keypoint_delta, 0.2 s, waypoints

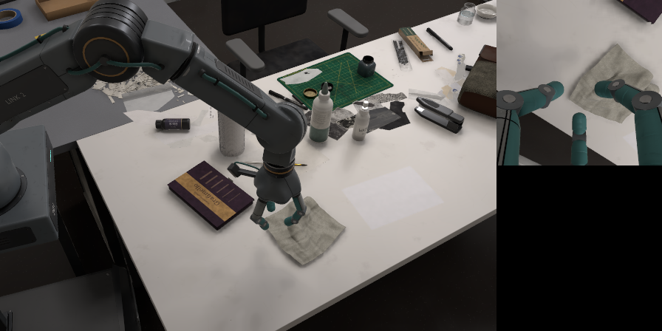R 59 821 651, -1 100 0, 73 1 68, 41, tips 0 -28 147, 25 14 147, -25 14 147. Camera 1683, 0 71 70, 100 0 0

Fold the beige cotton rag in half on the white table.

R511525508494501503509500499t500500500i500500500m499500500
